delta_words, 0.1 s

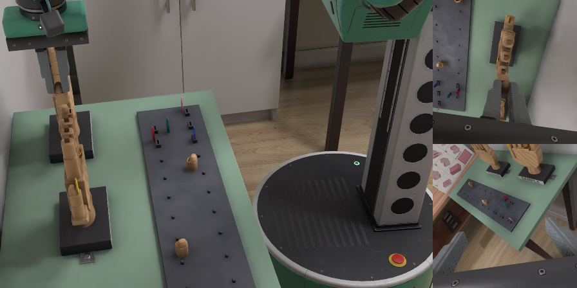R -66 526 1306, -24 55 -80, -80 36 48, 110. L -241 509 794, 0 100 0, -98 0 -19, 11. Base. Camera 787, 0 62 79, 100 0 0

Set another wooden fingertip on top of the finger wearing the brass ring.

R right 0 L down 17 near 1 ccw 1 close 11 B500500500
